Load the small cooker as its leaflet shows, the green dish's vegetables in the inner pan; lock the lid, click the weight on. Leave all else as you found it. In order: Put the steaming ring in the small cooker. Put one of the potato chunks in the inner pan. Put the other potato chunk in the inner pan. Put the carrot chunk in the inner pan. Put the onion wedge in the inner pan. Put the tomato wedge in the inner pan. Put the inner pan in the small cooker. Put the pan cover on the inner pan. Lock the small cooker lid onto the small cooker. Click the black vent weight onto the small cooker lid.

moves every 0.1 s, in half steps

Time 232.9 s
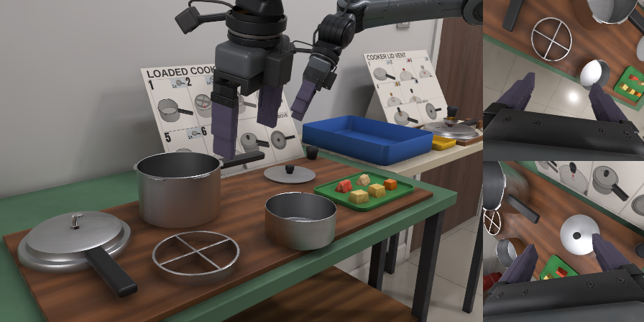C518 R535554500457586473512536593094e637488505 L505539389494596526555481582094e474414332

hold
B501504500
B504514500
B508528500
B511541500
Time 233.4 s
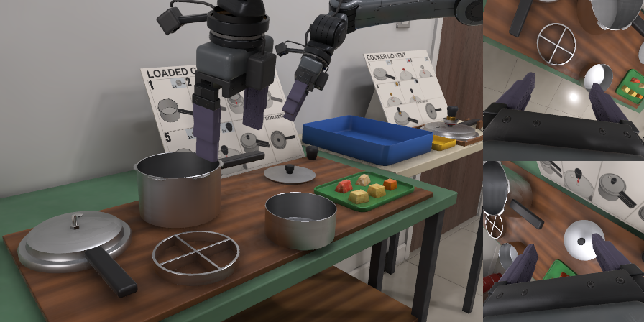C518 R527554497457586473512535593094e631488502 L497539386494596526555481582094e468414330

B513550500
B514555500
B515556499
B515554499
B513547500
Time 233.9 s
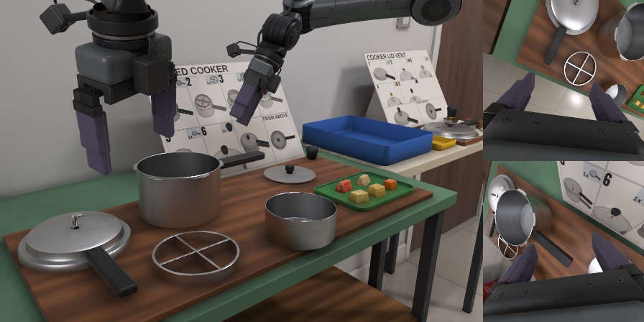C518 R498554484457586473512536593094e603488490 L468539374494596526555481582094e440414318

B510537500
B506525500
B503511500
hold
hold
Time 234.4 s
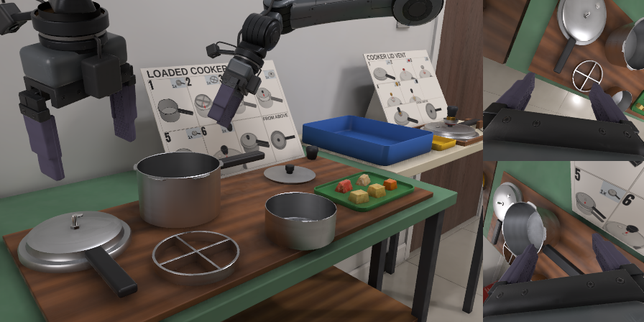C518 R490554481457586473513535593094e592488485 L460539370494596526555481581094e428414313

hold
hold
hold
hold
R528504495504504500461 L516522522495506498460
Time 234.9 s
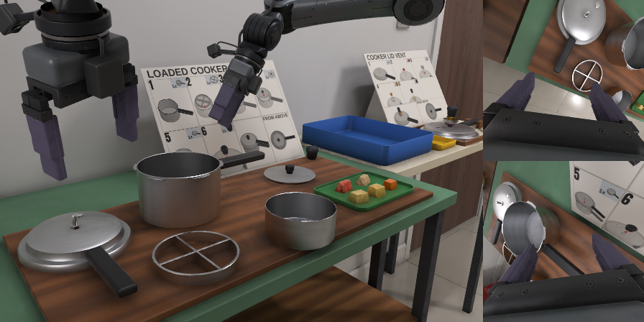C518 R491554481457586473513535593094e592488485 L460539370494597526555482581094e429414313

R559508489507510499500 L532544542490512498460
R582514488507512499500 L541556551487514499460e556668448
R580512487509512500500 L538556552487514499500e555668485
R581512485511514500500 L539558561486516498460e547666527
R590514485512516499500 L544564565483518499460
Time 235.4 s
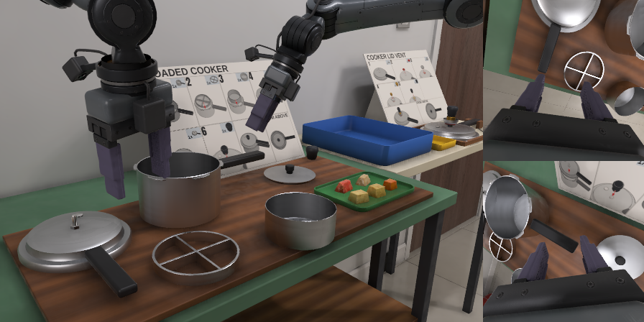C518 R512557477455588487525526593055e616489481 L470555386499599515566490574056e441455307

R599516484510516498500 L548568569483520499467
R599514484510516498500 L550568570483520499500
R588512484510514498500 L544562563484518502500
R571512487510512498500 L537550551488516501500
R545508491507508499500 L523534532491510500500
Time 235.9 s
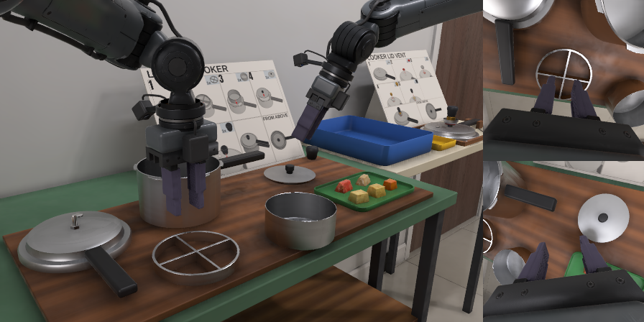C518 R536561473457590501537517591055e641481475 L482571403501600501578499563030e454487331

R518504495 L508514512
R503500499
hold
hold
hold
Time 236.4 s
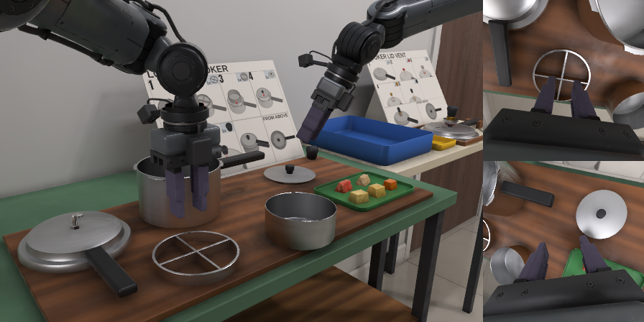C518 R537561473457590502538517591055e643480474 L483572403500600500578500563030e455489334

R524504495503504499500 L498526499
R552508490505510498500 L498552499
R576512485508512497500e557462479 L503560497
R584512487510514498500e560456478 L502558501
R589512487510514498500 L500550500
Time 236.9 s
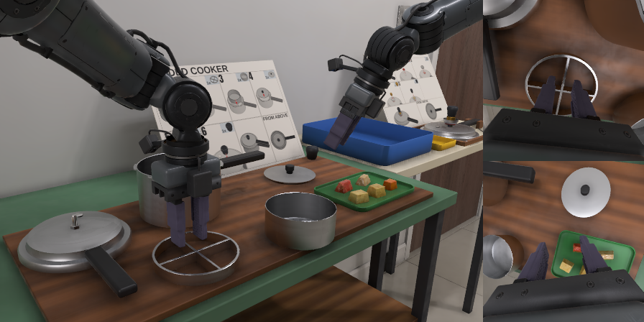C518 R552563471459591510546511588055e654472471 L482584403500600500578500563030e456490334

R590512485511514496500 L500538500502500501470
R588512484511514496500 L500520500
R585514485509514495500 L498506499
R570510489509512495500
R552508492506510496500 L500500500
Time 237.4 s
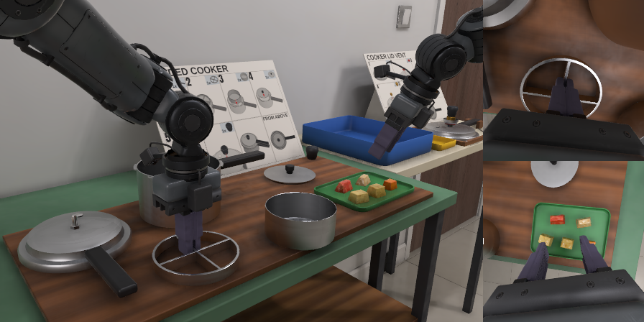C518 R577567467465591523558501582055e664461468 L482590403500600500578500563004e457490335

R528504495
hold
R500500500502500501500
hold
hold
